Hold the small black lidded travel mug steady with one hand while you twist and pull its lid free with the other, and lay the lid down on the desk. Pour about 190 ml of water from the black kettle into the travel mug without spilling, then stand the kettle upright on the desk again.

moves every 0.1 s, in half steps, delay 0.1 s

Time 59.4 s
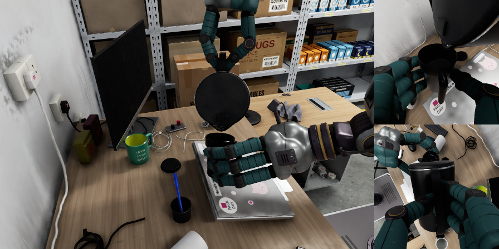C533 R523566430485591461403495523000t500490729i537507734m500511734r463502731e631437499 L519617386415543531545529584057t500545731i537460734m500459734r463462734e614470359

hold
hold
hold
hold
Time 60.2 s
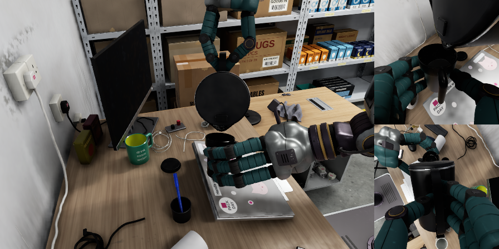C533 R523566430485591461403495523000t500490729i537507734m500511734r463502731e631437499 L519617386415543531545529584057t500545731i537460734m500459734r463462734e614470359

hold
hold
hold
hold
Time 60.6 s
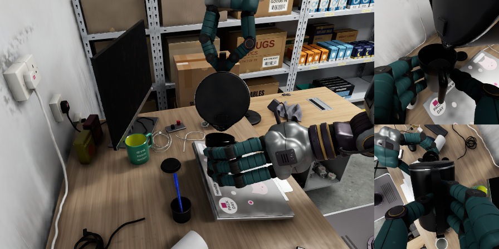C533 R523566430485591461403495523000t500490729i537507734m500511734r463502731e631437499 L519617386415543531545529584057t500545731i537460734m500459734r463462734e614470359

hold
hold
hold
hold
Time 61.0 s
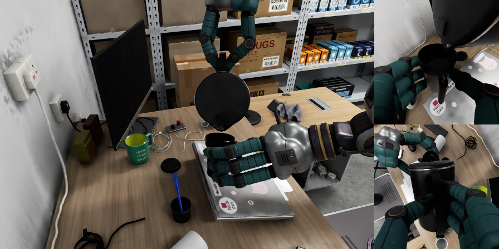C533 R523566430485591461403495523000t500490729i537507734m500511734r463502731e631437499 L519617386415543531545529584057t500545731i537460734m500459734r463462734e614470359

hold
hold
hold
hold
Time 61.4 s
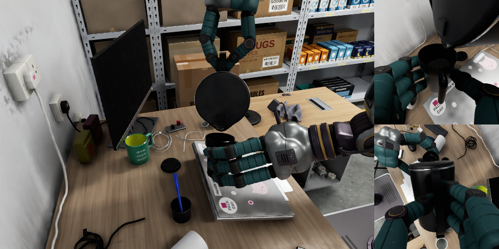C533 R523566430485591461403495523000t500490729i537507734m500511734r463502731e631437499 L519617386415543531545529584057t500545731i537460734m500459734r463462734e614470359

hold
hold
hold
hold
